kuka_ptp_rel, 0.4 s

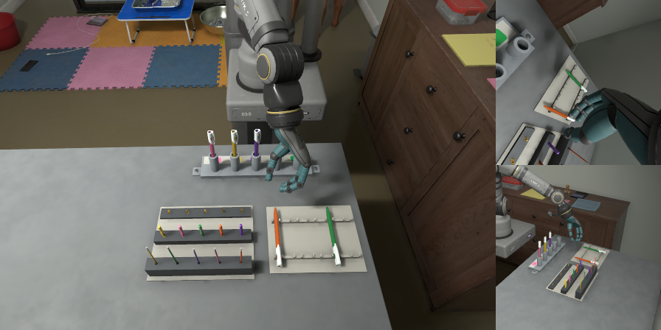R joints -114 -20 -103 118 -37 26 -43, 499 20 118, 33 -48 -81, 48 83 -30, 20, tips 12 23 105, 20 55 105, 6 55 105. Torso joints 527. Base. Camera 839 -30 602, -62 -1 -79, 0 100 -2

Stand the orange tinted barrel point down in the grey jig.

PTP_REL {A1 -9.03, A2 -24.05, A3 -2.99, A4 -20.38, A5 1.73, A6 17.85, A7 -16.61}
GRIP(20.3)
